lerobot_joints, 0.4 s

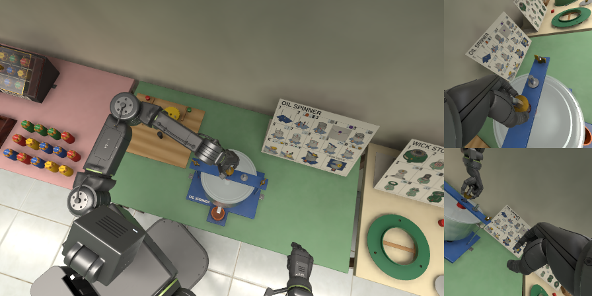R joints 127 102 -104 127 101 -55 -2, 423 -331 1148, 29 17 -94, 81 47 34, 15, tips 12 20 104, 13 59 106, 5 37 62, -8 34 55, -18 33 50. L joints 105 31 -99 109 81 -67 77, 487 5 1057, -24 -17 -96, -96 17 21, 15, tips 13 -20 104, 13 -57 105, 5 -38 53, -9 -36 47, -18 -35 43. Torso joints 735. Base. Camera 241 -163 2055, 27 24 -93, 72 -69 3
{"right_j1.pos": 126.8, "right_j2.pos": 101.9, "right_j3.pos": -103.6, "right_j4.pos": 127.2, "right_j5.pos": 100.5, "right_j6.pos": -55.4, "right_j7.pos": -2.4, "right_grip.pos": 19, "right_thumb_x.pos": 12.1, "right_thumb_y.pos": 20.0, "right_thumb_z.pos": 104.4, "right_index_x.pos": 12.7, "right_index_y.pos": 58.6, "right_index_z.pos": 105.5, "right_middle_x.pos": 5.3, "right_middle_y.pos": 36.5, "right_middle_z.pos": 62.2, "right_ring_x.pos": -8.2, "right_ring_y.pos": 34.2, "right_ring_z.pos": 55.0, "right_little_x.pos": -18.3, "right_little_y.pos": 33.3, "right_little_z.pos": 49.9, "left_j1.pos": 105.1, "left_j2.pos": 30.6, "left_j3.pos": -98.5, "left_j4.pos": 108.9, "left_j5.pos": 81.2, "left_j6.pos": -66.7, "left_j7.pos": 76.7, "left_grip.pos": 18, "left_thumb_x.pos": 13.0, "left_thumb_y.pos": -20.1, "left_thumb_z.pos": 103.9, "left_index_x.pos": 12.9, "left_index_y.pos": -57.0, "left_index_z.pos": 104.7, "left_middle_x.pos": 5.4, "left_middle_y.pos": -37.9, "left_middle_z.pos": 52.7, "left_ring_x.pos": -8.5, "left_ring_y.pos": -35.8, "left_ring_z.pos": 47.2, "left_little_x.pos": -18.2, "left_little_y.pos": -35.1, "left_little_z.pos": 43.1, "t1.pos": 734.9, "forward.pos": 0.0, "left.pos": 0.0, "turn_left.pos": 0.0}

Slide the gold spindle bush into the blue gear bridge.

{"right_j1.pos": 126.8, "right_j2.pos": 101.9, "right_j3.pos": -103.6, "right_j4.pos": 127.2, "right_j5.pos": 100.5, "right_j6.pos": -55.4, "right_j7.pos": -2.4, "right_grip.pos": 18, "right_thumb_x.pos": 12.2, "right_thumb_y.pos": 20.1, "right_thumb_z.pos": 104.5, "right_index_x.pos": 13.4, "right_index_y.pos": 58.7, "right_index_z.pos": 105.5, "right_middle_x.pos": 5.2, "right_middle_y.pos": 36.6, "right_middle_z.pos": 61.7, "right_ring_x.pos": -8.2, "right_ring_y.pos": 34.2, "right_ring_z.pos": 55.1, "right_little_x.pos": -18.0, "right_little_y.pos": 33.3, "right_little_z.pos": 49.3, "left_j1.pos": 103.7, "left_j2.pos": 30.6, "left_j3.pos": -99.3, "left_j4.pos": 109.4, "left_j5.pos": 79.2, "left_j6.pos": -65.8, "left_j7.pos": 77.8, "left_grip.pos": 0, "left_thumb_x.pos": 14.1, "left_thumb_y.pos": -34.8, "left_thumb_z.pos": 100.0, "left_index_x.pos": 15.0, "left_index_y.pos": -44.3, "left_index_z.pos": 101.3, "left_middle_x.pos": 5.4, "left_middle_y.pos": -37.9, "left_middle_z.pos": 52.6, "left_ring_x.pos": -8.8, "left_ring_y.pos": -35.3, "left_ring_z.pos": 46.8, "left_little_x.pos": -17.8, "left_little_y.pos": -34.6, "left_little_z.pos": 43.0, "t1.pos": 735.0, "forward.pos": 0.2, "left.pos": 0.0, "turn_left.pos": 0.0}
